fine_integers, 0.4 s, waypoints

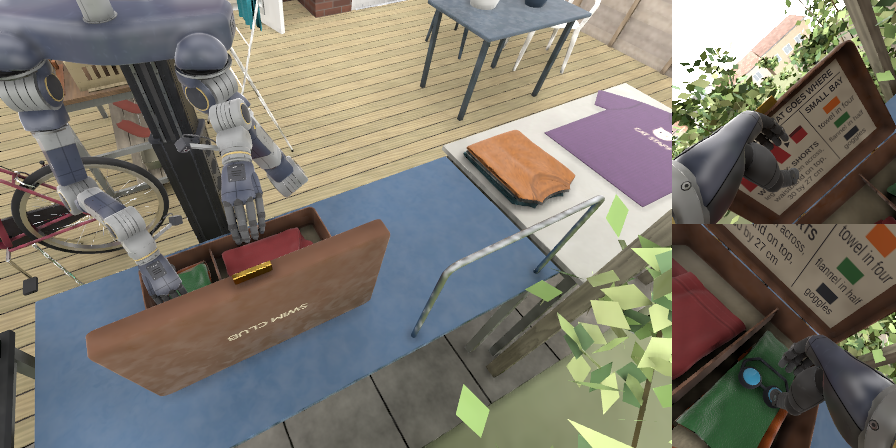R 426 88 911, -2 4 -100, 83 56 0, 36, tips 15 21 124, 21 72 125, 4 72 125, -12 72 122, -28 75 110. L 439 304 1202, 40 7 -91, -90 -15 -41, 45, tips 15 -17 124, 21 -77 126, 4 -77 125, -13 -77 122, -28 -79 109. Base. Camera 897 463 1806, -61 5 -79, 5 100 2
42585,8809,91113,-14583,-27378,-392,3620,1491,2082,12402,2075,7246,12535,449,7157,12544,-1201,7234,12181,-2783,7474,10955,43887,30360,120176,-21310,18111,-3835,4465,1482,-1707,12438,2093,-7670,12565,408,-7674,12490,-1254,-7665,12153,-2762,-7908,10896,0,0,0

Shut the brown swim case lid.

42008,2262,96727,-14216,-28075,-1355,3643,1534,2035,12400,2071,7252,12532,454,7101,12515,-1198,7239,12178,-2778,7492,10955,43878,30353,120180,-21310,18111,-3832,4472,1460,-1718,12446,2100,-7718,12553,388,-7705,12498,-1283,-7741,12142,-2731,-7843,10976,-6,10,0
